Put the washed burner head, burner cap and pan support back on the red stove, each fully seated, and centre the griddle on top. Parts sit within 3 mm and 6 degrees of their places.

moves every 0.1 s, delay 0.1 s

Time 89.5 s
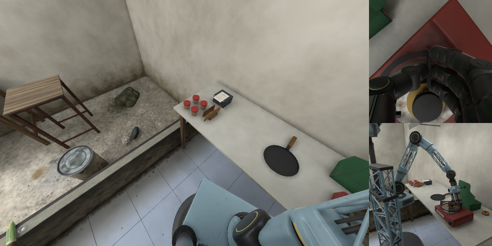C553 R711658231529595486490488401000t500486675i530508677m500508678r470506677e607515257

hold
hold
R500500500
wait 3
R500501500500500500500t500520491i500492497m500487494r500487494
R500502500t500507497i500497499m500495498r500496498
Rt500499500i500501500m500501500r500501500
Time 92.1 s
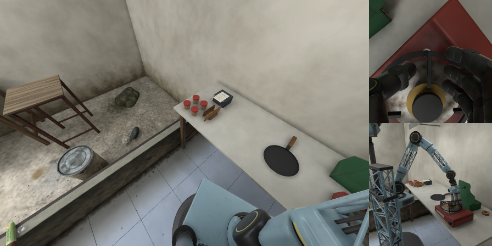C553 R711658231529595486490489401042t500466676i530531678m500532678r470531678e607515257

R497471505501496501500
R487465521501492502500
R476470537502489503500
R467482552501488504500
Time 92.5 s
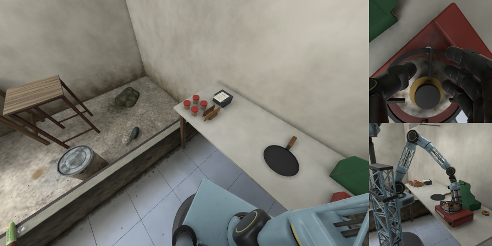C553 R709649235529595488495489401042t500466676i530531678m500532678r470531678e600512254

R464493557501487504500
R465500561501487505500
R467501563502487505500
R470501565502487505500
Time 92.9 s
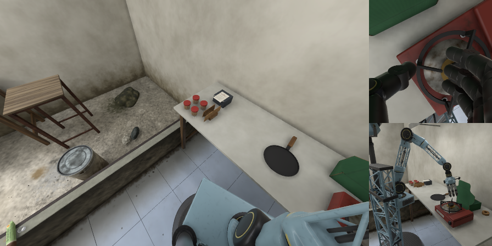C553 R696644256526596494513491401042t500466676i530531678m500532678r470531678e587507252

R472502565501487504500
R474502567501487504500
R476501567501487505500
R480501567501487505500
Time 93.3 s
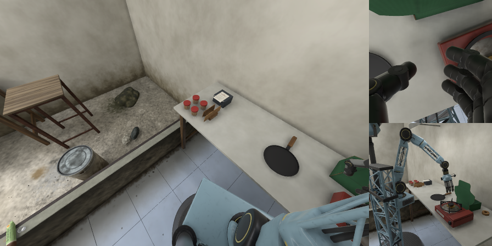C553 R685644282521598499531493405042t500466676i530531678m500532678r470531678e582507254

R483502569500487505500
R487502570500487505500
R491502570501487504500
R497504570501487504500
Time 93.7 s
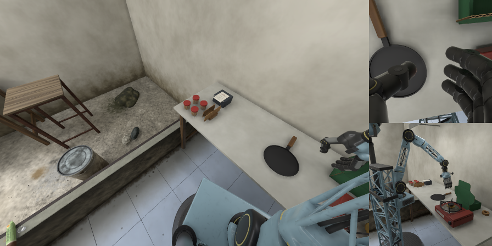C553 R677644310515599502547495412042t500466676i530531678m500532678r470531678e584509263

R500508568500488504500
R502525561500489504500e526521537
R502543548500490503500
R502556528501492503500
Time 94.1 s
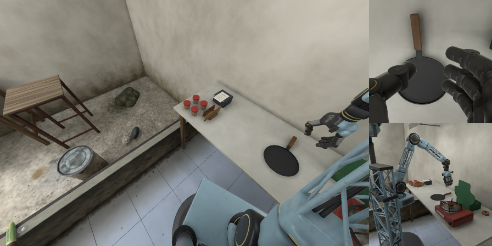C553 R677647337509600503562497421042t500466676i530531678m500532678r470531678e592516278

R501559514501494502500
R500550503
R501537499501498500500
R500520498
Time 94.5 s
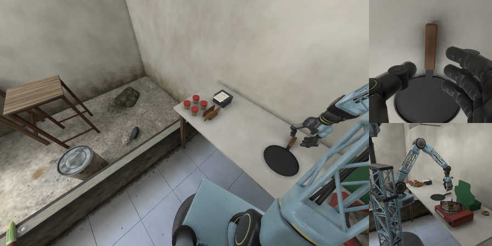C553 R677669345505600503568499427042t500466676i530531678m500532678r470531678e602526290

hold
hold
hold
hold
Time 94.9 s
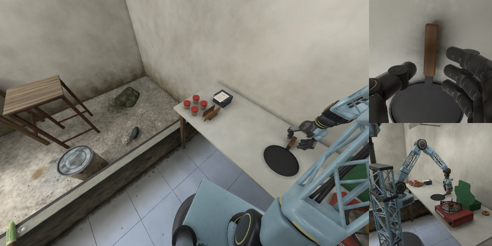C553 R677673345505600504569499428042t500466676i530531678m500532678r470531678e604527291

hold
R501514500498500501500t500502500i500499500m500498500r500499500
R502526500497501502500t500503499m500499500
R502532500t500508498i500497499m500496499r500497499
R501525499500500501500t500501500i500500501m500499500r500500501
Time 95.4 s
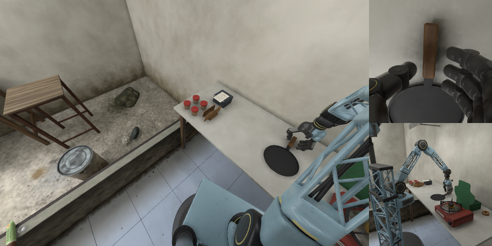C553 R677676345504600503569499428041t500466676i530531678m500531678r470531678e607530294

R500514499t500506499i500497500m500497500r500497500
R501507500500500500500t500498501i500500501m500500501r500500501
R500502500
Rm500501500
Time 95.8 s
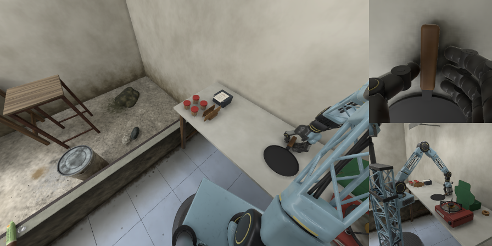C553 R677685344503600502569499427034t500471675i530529678m500528678r470529678e609534297

hold
R500502500t500503500i500496499m500496499r500497500
Rt500505500i500494500m500495500r500495500
hold
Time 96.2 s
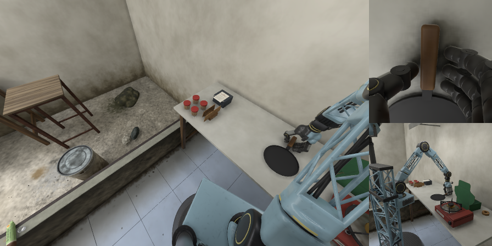C553 R678684344503600501569499427034t500470676i530528678m500528678r470529678e609534297

Rt500505500i500495500m500496500r500495500
Rt500501500i500495500m500495500r500495500
Rt500499500i500495500m500495500r500495500
Ri500495500m500495500r500495500
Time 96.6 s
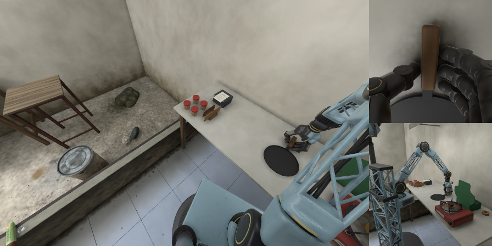C553 R677684344503600501569499427025t500473676i530522678m500522678r470524678e609534297

Ri500495500m500495500r500495500
Ri500495500m500495500r500495500
Ri500498500m500495500r500495500
Ri500500499m500500499r500495500
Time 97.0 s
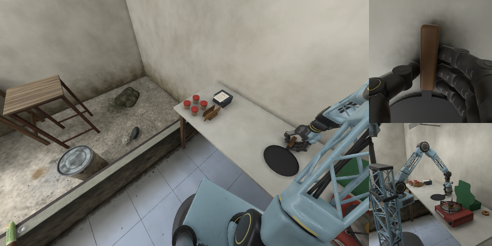C553 R678684344503600501569499427022t500472676i530518679m500518678r470520678e609534297

Rm500501500r500495500
Rr500495500
Rr500495500
Rt500511497i500495499m500494498r500495498
Rt500522491i500489496m500488495r500489495
Rt500531486i500484494m500484493r500484493
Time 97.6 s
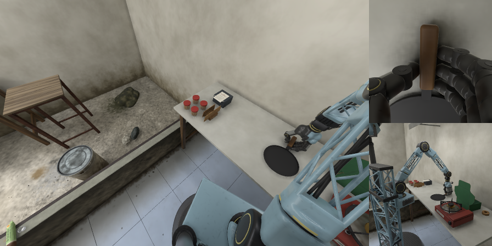C553 R678684344503600501569499428020t500473676i530517678m500517678r470516678e609534297

Rt500529487
R499501500503500497500i500485494m500485494r500484493
R498499499508500493500
R497497498512500489500r500484494
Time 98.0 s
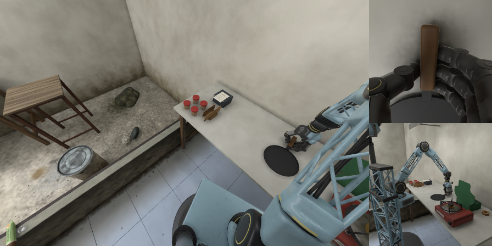C553 R677685344506600503569498428018t500475675i530516677m500516677r470516677e609533296

R497496497514500486500
R497495498515500485500
R497495498516500484500
R498496497516501484500
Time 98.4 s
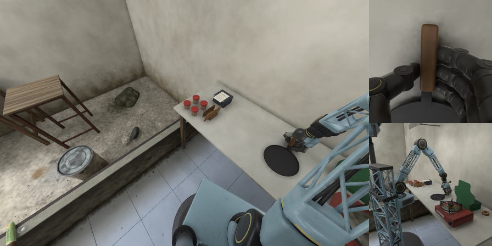C553 R677683344523595520569499428017t500475675i530516677m500516677r470515677e605526288

R497496497515500484500
R497496497515500485500i500484493r500487495
R497495497515500485500i500483493m500484494r500490496e522499471
R498495497515500485500e521503480
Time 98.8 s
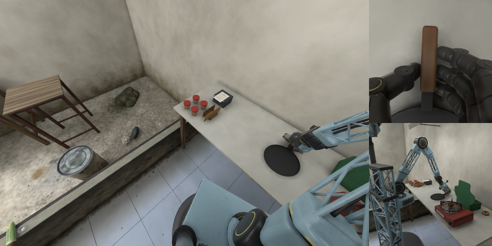C553 R676681343542583538568499427017t500476674i530517678m500517677r470510676e610523277

R497495499515499485500i500482492r500495498e521507490
R498496499514499486500e521510496
R498497498513499487500m500482493r500499500e519512501
R498499499509499490500
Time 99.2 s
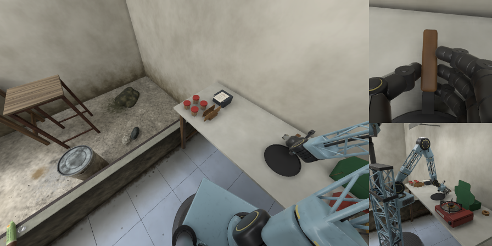C553 R676679343555567550568499427017t500477674i530516677m500518678r470506674e617525272

Rt500526488m500478491
Rt500525489i500486495r500494498
hold
hold
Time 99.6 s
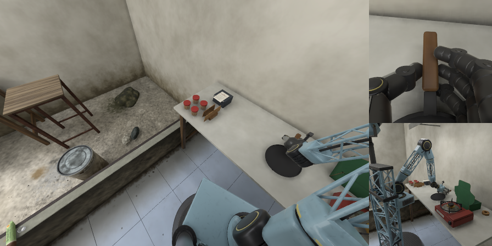C553 R676678343560558555568499427017t500478674i530513677m500519678r470504674e621528273

Rr500490493
Rr500489493
hold
Rr500492495
hold
Ri500486494
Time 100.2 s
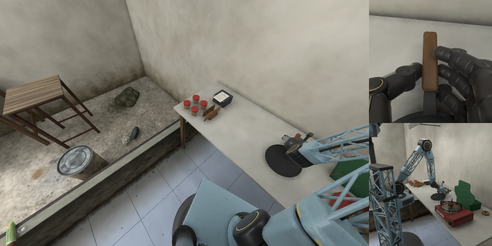C553 R676678343560557556568499427017t500478674i530513677m500519678r470501671e621528273

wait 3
R500492499496499504500
R499482498493500508500
R496467496491503510500e455466474
R492458494491505510500i500487495r500489493e446465472
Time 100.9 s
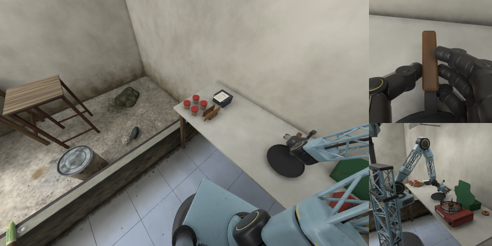C553 R675674342557563553568499427017t500478674i530512676m500518678r470503673e617524271

R490455493492506509500
R489461489495507506500
R489468487497508504500
R490472484498508502500
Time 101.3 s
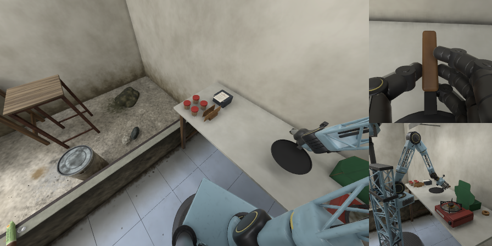C553 R672658339556571543562500421017t500478674i530513676m500518678r470503673e597512261

R490472483498508502500i500488495
R492472479498506502500
R494470475498504502500
R496469469498503502500
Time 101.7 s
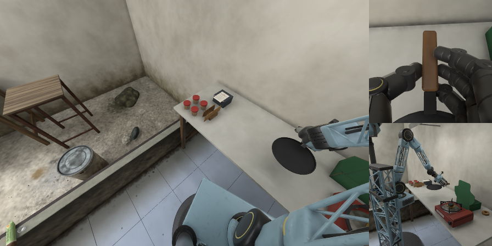C553 R668646332559571538554500416017t500478674i530513676m500518678r470502673e581507255

R498471467
R501474463498498502500
R504477459498496502500
R505482462498495502500
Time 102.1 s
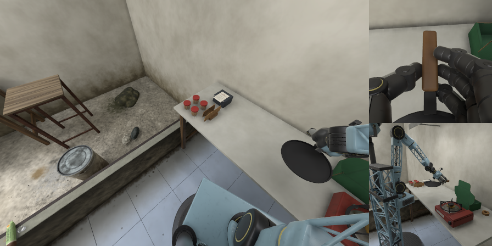C553 R667633319559571538555499416017t500478674i530513676m500518678r470502673e567503240

R504492473498495502500
R505502483498495502500e500500491
R505507486498496502500e506501493
R505506485498495502500e508501490
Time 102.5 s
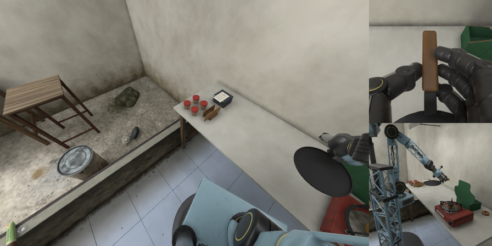C553 R668627311557571541559499419017t500478674i530513676m500518678r470503673e559502229

R505505483498495502500e506501490
R505505483498495503500e504501493
R506504484498496503500e501501497
R506502486498496503500e499501501
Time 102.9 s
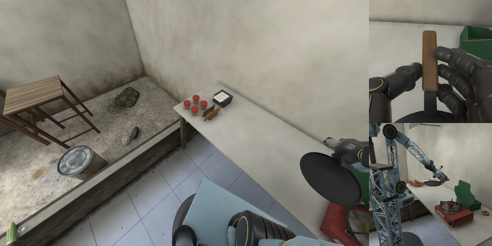C553 R669626305553572545565499424017t500478674i530513676m500518678r470503673e560503222

R506502488498496502500e499500503
R506501487498496502500e498500503
R506500485498495502500e498500501
R509499473498489502500e498501499
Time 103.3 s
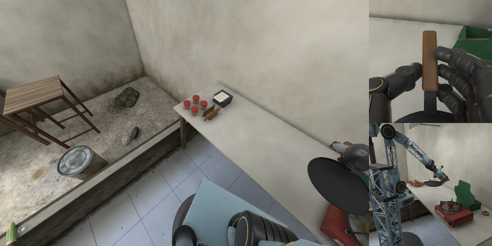C553 R670625300550572547569499428017t500478674i530513676m500518678r470502673e559503218

R514497461498483502500e501500501
R517496453498479502500e506499510
R516497454498479503500e513498523
R514499458497480503500
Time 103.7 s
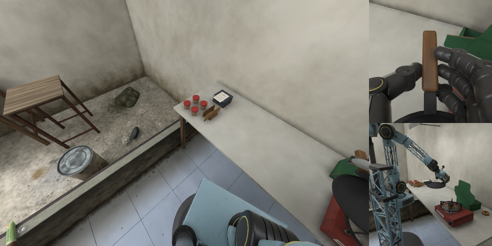C553 R675622286538572558584499445017t500478674i530513676m500518678r470502673e560503216

R513500461497481502500
R512502466497482502500
R510503471498483502500
R509503474498484502500
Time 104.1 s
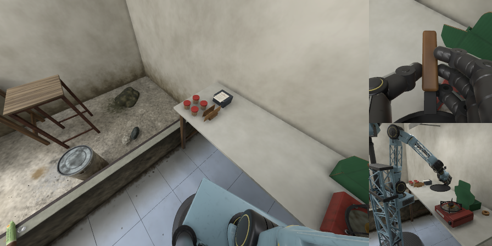C553 R679622271522572565595499468017t500478674i530513676m500518678r470502673e569503232

R509503474497484502500
R509505473497482502500
R509508474497481502500e555520536
R510510473497480502500e558523528
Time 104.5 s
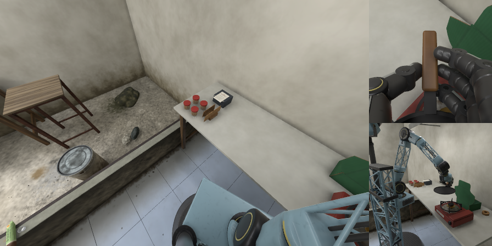C553 R682622261507572569600499491017t500478674i530513676m500518678r470502673e587507250

R509513473498477502500e560527520
R509516471498474502500e560529512
R509519473498473501500e556531510
R508518476498474501500e551533515
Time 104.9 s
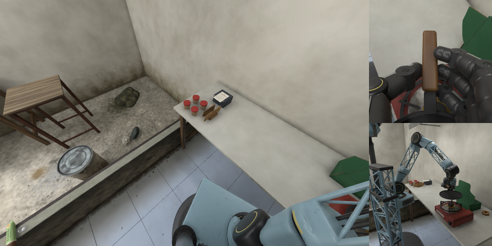C553 R685628250483572568597501523017t500478674i530513676m500518678r470503673e611518258

R506521479498475500500e548537522
R506525481497476500500e544540526
R505528485497479500500e539541528
R503529491497484500500e529535524
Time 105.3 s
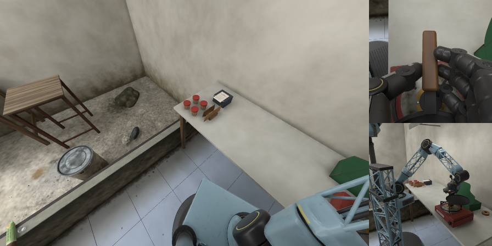C553 R687636241461571558584501555017t500478674i530513676m500518678r470503673e633533265

R501526496498490499500e517522516
R500516499498495499500e505508508
R500505499e498499504
Re494496503
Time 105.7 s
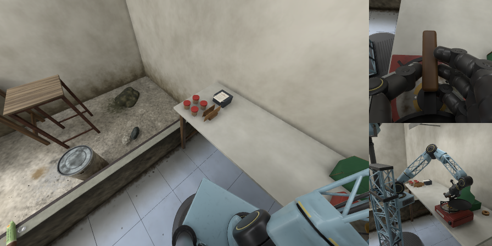C553 R688645240453570553576502565017t500478674i530513676m500518678r470503673e643544271

R500499499497500496500
hold
R500499500497500496500
R500499500498500496500e497498503
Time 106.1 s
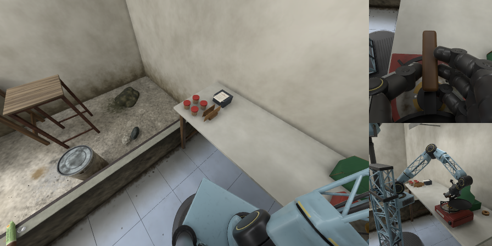C553 R688645240454572553576501565017t500478674i530513676m500518678r470503673e642544271

hold
hold
R492500510497501498500
R483501521
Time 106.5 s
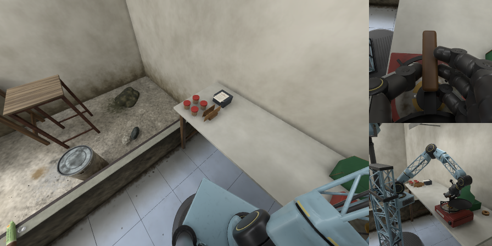C553 R688645240455572553576500565017t500478674i530513676m500518678r470503673e642543271

R473502533498502499500e475486517
R469503537498502500500e472486519
R469503538498503500500e469486519
R471503536498502500500
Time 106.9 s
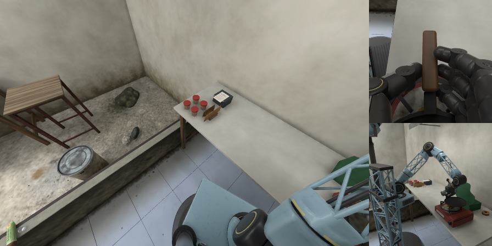C553 R677647253455571554578501563017t500478674i530513676m500518678r470503673e633539277

R479507525
R489511514
R496509505
hold
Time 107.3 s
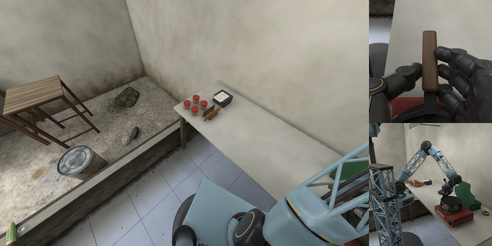C553 R670650262455571555579502562017t500478674i530513676m500518678r470503673e626535282

hold
R501499499497501498500
hold
hold
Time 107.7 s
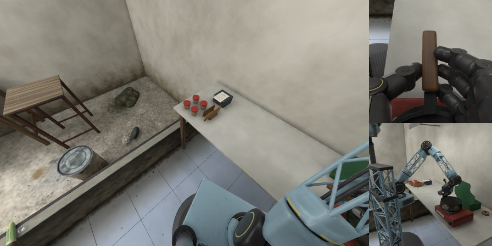C553 R670650262455571555579502561017t500478674i530513676m500518678r470503673e626536283

hold
R500503499
R500506498
R500506498
R501504499
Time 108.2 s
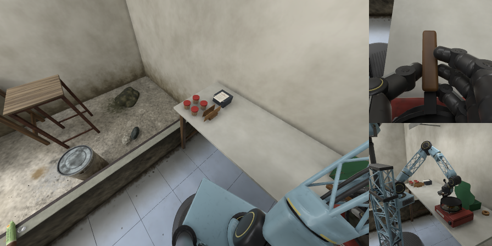C553 R670651262456571555579502561017t500478674i530513676m500518678r470503673e627536283

R500503500
R500503500
R500503499500500500500
R500502499502500501500e512509497
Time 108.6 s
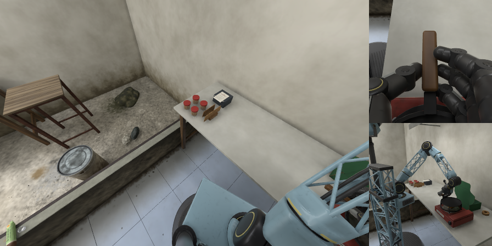C553 R670653262456571555579502561017t500478674i530513676m500518678r470502673e627537283

R501503499503500503500e514510495
R501503499503500503500
Rr500491495
Rr500493496
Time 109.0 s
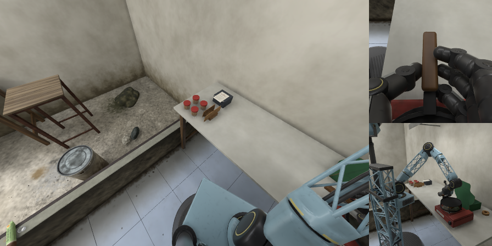C553 R670654262453566558579502561017t500478674i530513676m500518678r470500671e632539281

hold
Ri500487495
hold
R499503500502500502500t500513495i500493497m500488496r500497498
Rt500501500i500500499m500499500r500499500
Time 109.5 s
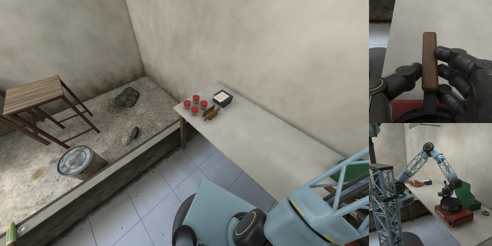C553 R670654262453566559579502561017t500478674i530513676m500518678r470500671e632540281

Rt500499500i500501500m500501500r500501500
R500501501t500499500i500501500
Ri500502500m500500499r500502500
Rt500499500m500500499r500502500
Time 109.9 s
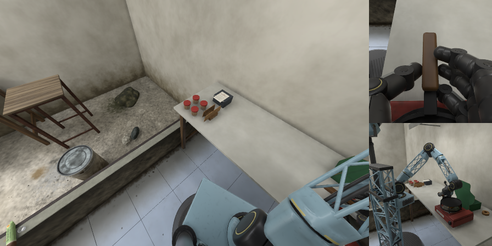C553 R670654262452564560579502561021t500476675i530513676m500521679r470501671e634541280

Rt500495500i500507501m500505500r500507501
Rt500489501i500517502m500511500r500518505
Rt500484501i500523502m500514500r500525506
Rt500485501i500520501m500513500r500526505
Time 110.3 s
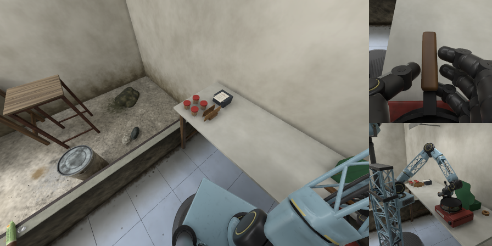C553 R670654262452564560579502561034t500470675i530523677m500527678r470512674e634541280

Rt500486501i500514501m500511500r500523503
Rt500488500i500510500m500510500r500519502
Rt500488500i500510500m500511500r500516501
Rt500487500i500511500m500512500r500514500
